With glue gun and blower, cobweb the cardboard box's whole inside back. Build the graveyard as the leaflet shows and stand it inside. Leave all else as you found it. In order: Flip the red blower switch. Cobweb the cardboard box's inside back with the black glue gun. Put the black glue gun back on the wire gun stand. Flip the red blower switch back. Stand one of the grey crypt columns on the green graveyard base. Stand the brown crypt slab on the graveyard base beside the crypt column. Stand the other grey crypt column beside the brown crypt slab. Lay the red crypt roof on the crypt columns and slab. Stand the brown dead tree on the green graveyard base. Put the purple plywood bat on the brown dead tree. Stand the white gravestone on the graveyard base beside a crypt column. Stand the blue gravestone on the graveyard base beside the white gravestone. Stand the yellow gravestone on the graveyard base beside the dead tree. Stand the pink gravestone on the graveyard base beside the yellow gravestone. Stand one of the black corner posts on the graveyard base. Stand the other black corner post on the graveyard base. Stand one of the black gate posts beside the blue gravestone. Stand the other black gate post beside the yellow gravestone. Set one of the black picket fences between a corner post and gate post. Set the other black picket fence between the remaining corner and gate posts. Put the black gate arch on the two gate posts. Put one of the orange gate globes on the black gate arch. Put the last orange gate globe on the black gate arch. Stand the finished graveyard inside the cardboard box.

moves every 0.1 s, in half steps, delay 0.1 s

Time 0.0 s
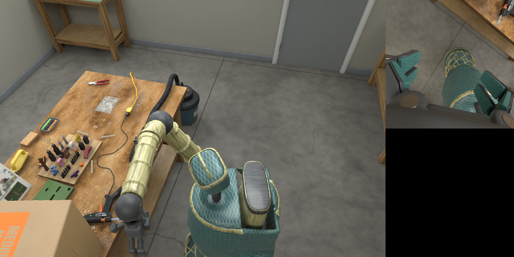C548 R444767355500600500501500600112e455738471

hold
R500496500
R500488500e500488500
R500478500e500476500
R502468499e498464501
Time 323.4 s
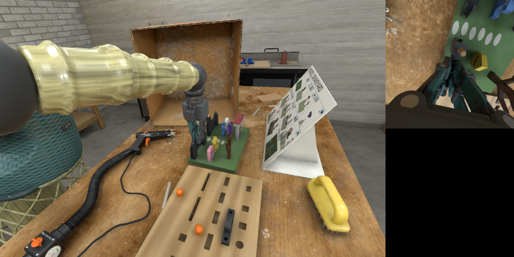C531 R493597397500600501591500458007e438509294

R500512500
R500512500
R498510501
R500510500
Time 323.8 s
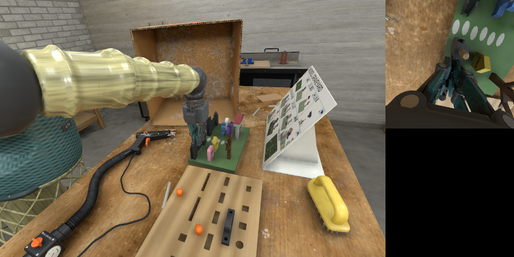C531 R493599397500600501591500458007e438510294

R500510500
R500508500
hold
hold
R500500500
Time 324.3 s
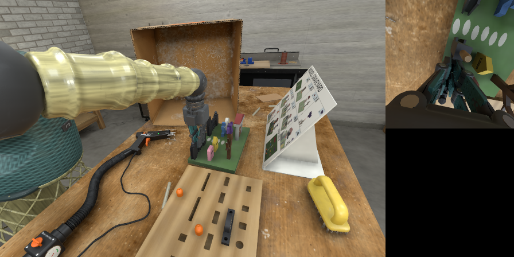C531 R493601397500600501591500459007e439510294

hold
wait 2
R498500501500500500517
hold
hold
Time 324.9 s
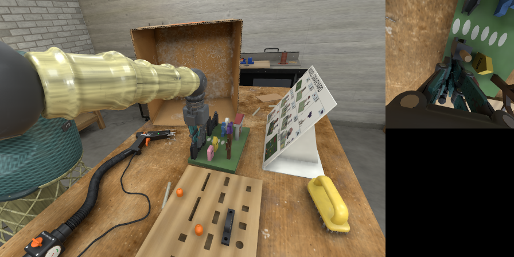C531 R493601397500600501591500458008e438510294

hold
hold
hold
R500496500
R500488500
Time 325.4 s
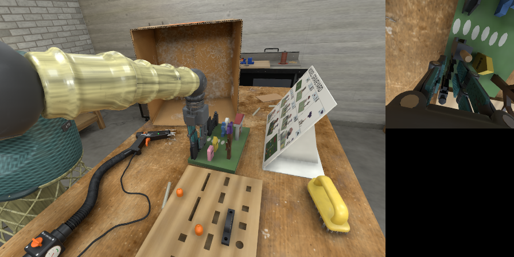C531 R492601397500600501591500458024e438510294

R501474502
R500452503
R498434501e489476499
R500420500e486472498
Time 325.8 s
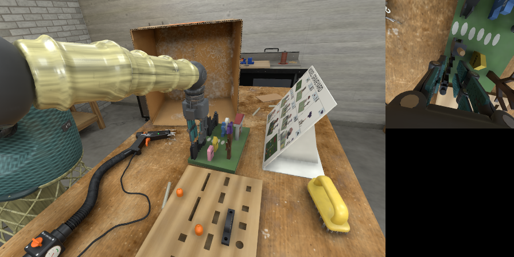C531 R492591397500600501591500458024e436506294

R502418496e483468498
R503428485e481474489
R506448465498498501500e480486477
R511476441e476500463
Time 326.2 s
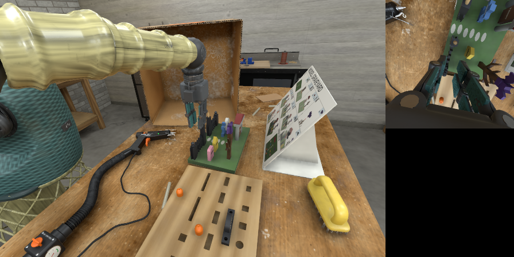C531 R493576394500600501591500459024e432501291

R516500419500496500503e471514449
R518514405500496500500e468524439
R519522397498496501505e467528437
R520526394497496500500e467530440
